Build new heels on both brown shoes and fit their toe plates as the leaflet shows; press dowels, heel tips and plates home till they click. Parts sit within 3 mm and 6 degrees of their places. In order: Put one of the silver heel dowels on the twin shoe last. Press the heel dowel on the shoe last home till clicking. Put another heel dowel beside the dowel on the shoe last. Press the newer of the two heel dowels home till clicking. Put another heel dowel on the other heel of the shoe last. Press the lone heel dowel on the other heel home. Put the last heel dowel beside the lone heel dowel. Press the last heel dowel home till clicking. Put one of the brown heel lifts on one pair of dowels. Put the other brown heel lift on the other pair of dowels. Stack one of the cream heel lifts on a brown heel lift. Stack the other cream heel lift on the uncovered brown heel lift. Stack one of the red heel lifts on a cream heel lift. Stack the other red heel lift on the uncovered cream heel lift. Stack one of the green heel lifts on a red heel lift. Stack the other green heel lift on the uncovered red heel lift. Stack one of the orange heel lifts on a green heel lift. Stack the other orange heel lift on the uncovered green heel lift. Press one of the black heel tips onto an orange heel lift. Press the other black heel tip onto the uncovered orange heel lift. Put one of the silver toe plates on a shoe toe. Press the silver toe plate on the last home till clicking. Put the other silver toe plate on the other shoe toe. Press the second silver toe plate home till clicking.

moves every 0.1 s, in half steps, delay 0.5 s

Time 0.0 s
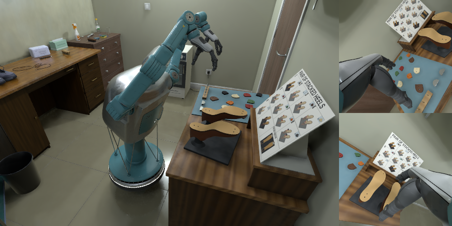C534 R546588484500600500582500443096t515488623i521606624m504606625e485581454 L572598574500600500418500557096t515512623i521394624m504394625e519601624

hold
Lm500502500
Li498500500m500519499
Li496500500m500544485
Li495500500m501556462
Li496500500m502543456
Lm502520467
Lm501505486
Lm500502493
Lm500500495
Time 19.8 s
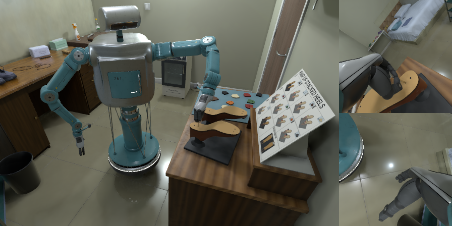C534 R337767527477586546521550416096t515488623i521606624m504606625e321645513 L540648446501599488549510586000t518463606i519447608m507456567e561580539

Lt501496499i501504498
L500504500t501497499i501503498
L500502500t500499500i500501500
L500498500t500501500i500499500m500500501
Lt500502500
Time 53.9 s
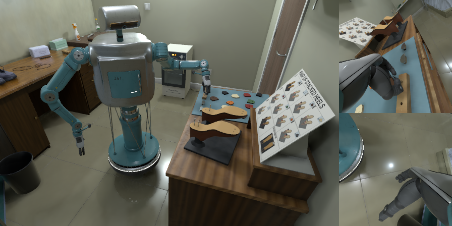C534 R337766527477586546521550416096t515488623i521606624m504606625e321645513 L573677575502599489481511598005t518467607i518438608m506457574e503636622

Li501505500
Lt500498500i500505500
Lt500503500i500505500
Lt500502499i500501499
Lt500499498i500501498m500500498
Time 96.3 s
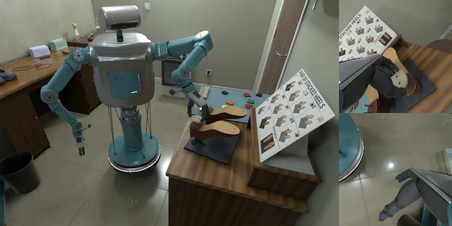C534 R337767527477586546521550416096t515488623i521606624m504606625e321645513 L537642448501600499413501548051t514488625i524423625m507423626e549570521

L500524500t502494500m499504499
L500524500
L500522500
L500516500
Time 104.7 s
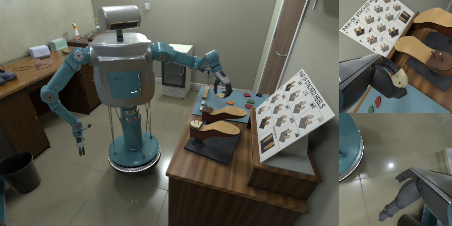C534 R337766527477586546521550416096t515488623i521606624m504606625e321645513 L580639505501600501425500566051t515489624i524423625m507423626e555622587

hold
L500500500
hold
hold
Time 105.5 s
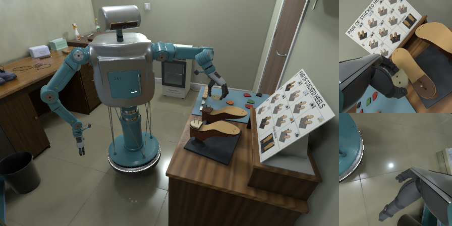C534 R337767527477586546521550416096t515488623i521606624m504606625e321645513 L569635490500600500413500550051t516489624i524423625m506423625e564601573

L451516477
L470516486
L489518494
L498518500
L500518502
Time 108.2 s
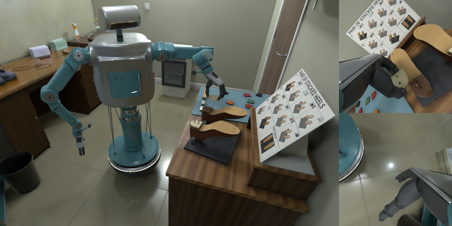C534 R337766527477586546521550416096t515488623i521606624m504606625e321645513 L566635489501600499413501549051t515489625i524424625m506424625e564600572

L491518496
L498518500
L500516500
L502510500
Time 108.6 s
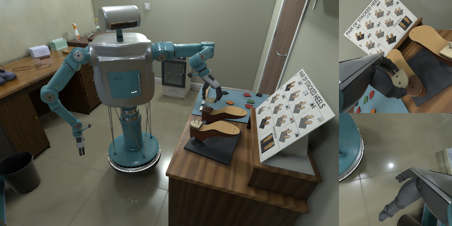C534 R337767527477586546521550416096t515488623i521606624m504606625e321645513 L560638486501600500413501549051t515489625i524424625m506424625e565592568

L500504500
hold
hold
L500510500
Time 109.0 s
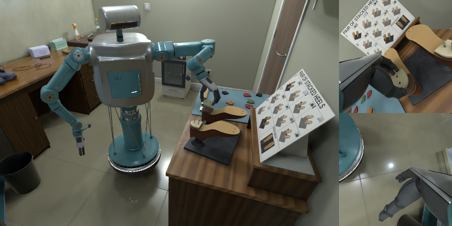C534 R337766527477586546521550416096t515488623i521606624m504606625e321645513 L558641485501600499413501549051t515489625i524424625m506424625e565588565

L500520500
L500524500
L500524500
L500524500
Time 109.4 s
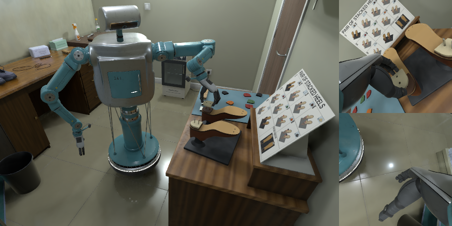C534 R337766527477586546521550416096t515488623i521606624m504606625e321645513 L559642485501600499413501549051t515489625i524424625m506424625e565589565

L500522500
L500516500
L500508500t501495500i500502500m500502500
Lt500498500i500501500m500501500
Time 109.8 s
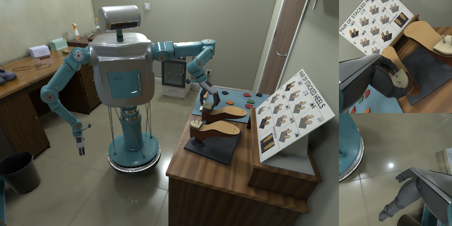C534 R337767527477586546521550416096t515488623i521606624m504606625e321645513 L559646485501600499413501549051t515489625i524424625m506424625e565589565

Lt500501500i500499500m500499500
Lt500501500i500499500m500499500
Lt500502500i500498500m500498500
Lt500503500i500497500m500497500
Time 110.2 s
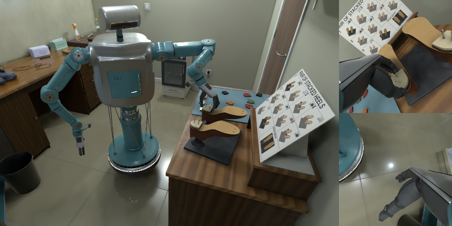C534 R337766527477586546521550416096t515488623i521606624m504606625e321645513 L559650485501600499413501549051t515489625i524424625m506424625e565588564

hold
Lt500500499i500496500m500496500
Lt500497500
hold
Li500499500
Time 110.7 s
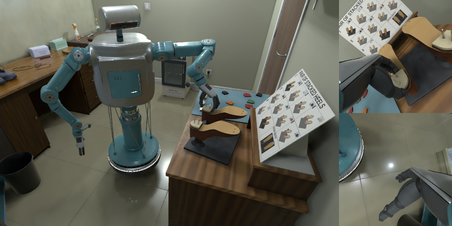C534 R337767527477586546521550416096t515488623i521606624m504606625e321645513 L559650485501600499413501549054t515491625i524422625m506422626e565588564

hold
hold
L500466500
L500434500
L500420500
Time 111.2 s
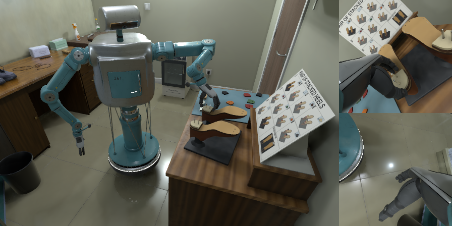C534 R337767527477586546521550416096t515488623i521606624m504606625e321645513 L559650485501600499413501549058t515490624i524418625m506417626e565588564

L500430500
L500456500
L500482500
hold
hold
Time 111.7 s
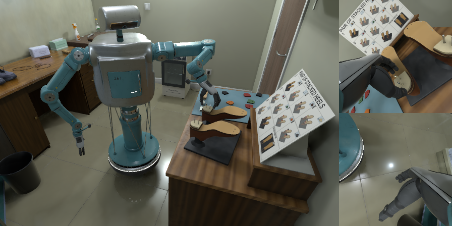C534 R337766527477586546521550416096t515488623i521606624m504606625e321645513 L559643485501600499413501549057t515490625i524418625m506417626e565589565

hold
B500503502
B501512507
B501525515
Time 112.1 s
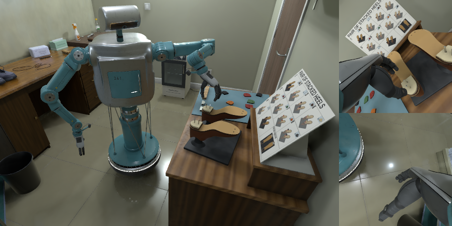C534 R337767527477586546521550416096t515488623i521606624m504606625e321645513 L558634485501600499413501549057t515490625i524418625m506417626e565587566

B501538523
B501549529
B501556533
B501561535
B501562536
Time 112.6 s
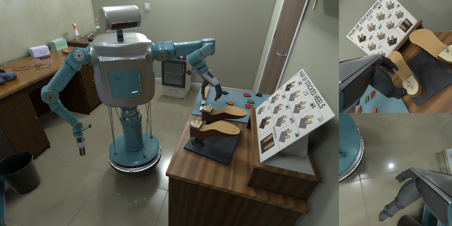C534 R339767527477586546522550416096t515488623i521606624m504606625e323645512 L561633486501600499412501548057t515490625i524418625m506417626e567587567

B501561536
B501556533
B501548528
B501538523
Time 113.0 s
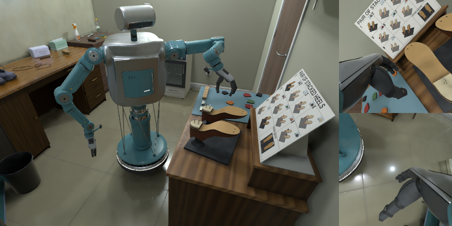C534 R363767523473586544529550419096t515488623i521606624m504606625e348645508 L587634501501600499409501540057t515490625i524418625m506417626e586587582

L496498499 B501526516
B501513508
hold
hold
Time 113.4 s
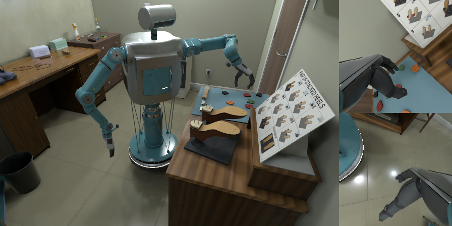C534 R395766522468586540537550422096t515488623i521606624m504606625e382645505 L620634524500600499405501530057t515490625i524418625m506417626e610587605

hold
hold
hold
hold
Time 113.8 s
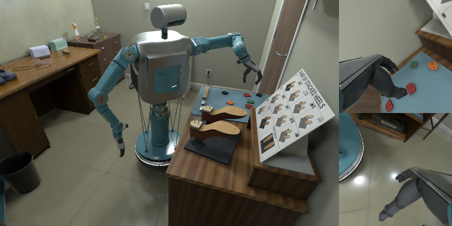C534 R410766523466586539541550424096t515488623i521606624m504606625e397645505 L635634537500600499403501526057t515490625i524418625m506417626e620587616

L506518503500514500500
L511536508500532500500
L516550511500552500500
L518554511500568500500
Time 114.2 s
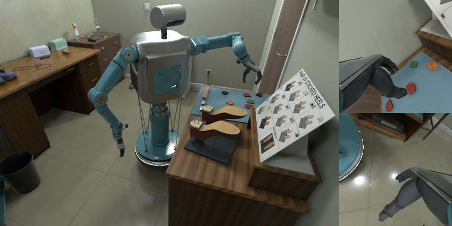C534 R409766523466586539541550424096t515488623i521606624m504606625e397645505 L634634536501600499403501526057t515490625i524418625m506417626e620587616

L518554511500574498500e455608547
L518552513500574498500e461570538
L516548511500574498500e471540527
L516548511500576500500e483520517
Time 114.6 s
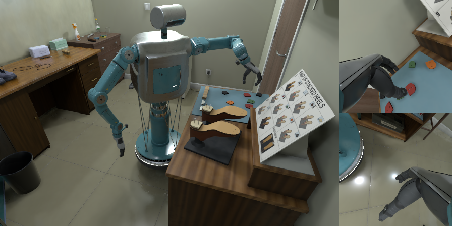C534 R409767523466586539541550424096t515488623i521606624m504606625e397645505 L635637537500600500407501536057t515490625i524418625m506417626e619594619

L516546511500576500500
L516550511500576498500m501500500
L517552509500576498500
L518556511500572500500
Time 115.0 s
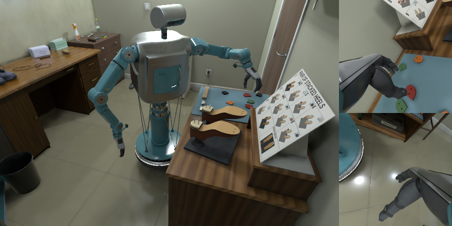C534 R409766523466586539541550424096t515488623i521606624m504606625e397645505 L639648539500600500435500576057t515490625i524418625m506417626e612616629

L518548511498558500500
L515538509498540498500
L505522505500520498500
hold
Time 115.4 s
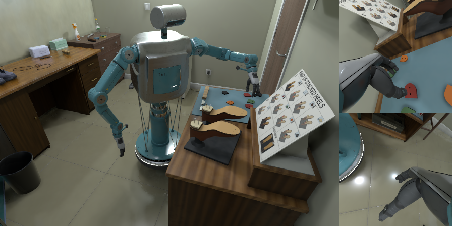C534 R409767523466586539541550424096t515488623i521606624m504606625e397645505 L642658542500600500484500599057t515490625i524418625m506417626e610618630

L500500500
hold
hold
L501520496
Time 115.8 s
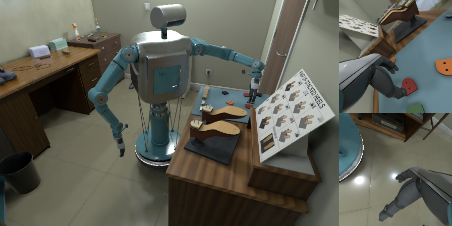C534 R409766523466586539541550424096t515488623i521606624m504606625e397645505 L645668544500600499525501597057t515490625i524418625m507417626e614615624

L501540492500502500500
L501550494
L500548498
L500538500
L500528500
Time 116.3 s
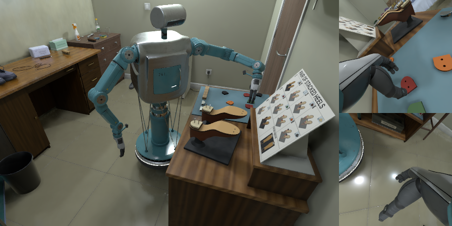C534 R409766523466586539541550424096t515488623i521606624m504606625e397645505 L646669544500600500528500596057t515490625i524418625m507417626e614615624

L500520500
L500512500
L500506500
hold
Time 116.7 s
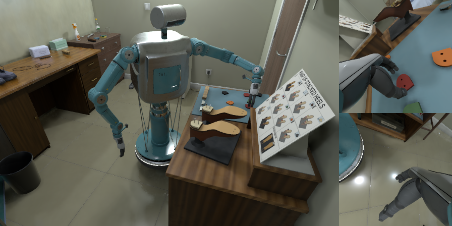C534 R409767523466586539541550424096t515488623i521606624m504606625e397645505 L646678543500600500528500596057t515490625i524418625m507417626e614619621

hold
Lt500495500i500505500m500505500
hold
Li500505500m500505500
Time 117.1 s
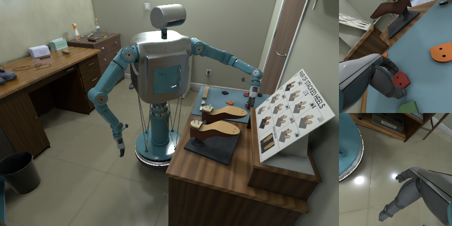C534 R409766523466586539541550424096t515488623i521606624m504606625e397645505 L646682543500600499528501596057t515490625i524418625m507417626e613622620

Lt500495500i500505500m500506500
Li500505500m500506500
Lt500500499i500505500
Lt500497499i500501499m500501499
Lt500493499i499501499m499502499
